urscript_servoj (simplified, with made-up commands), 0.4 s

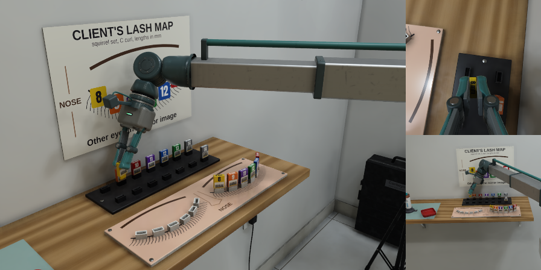R joints -30 90 268 254 30 -79 107, 879 613 87, -9 52 -85, 98 17 1, 8. Torso joints 655. Camera 215 1049 461, 63 -68 -37, -73 -68 -1
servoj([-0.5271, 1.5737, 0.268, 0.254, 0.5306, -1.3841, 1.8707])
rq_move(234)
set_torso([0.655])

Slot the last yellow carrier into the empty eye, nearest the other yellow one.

servoj([-0.5270, 1.5756, 0.237, 0.223, 0.5606, -1.5901, 1.5531])
rq_move(255)
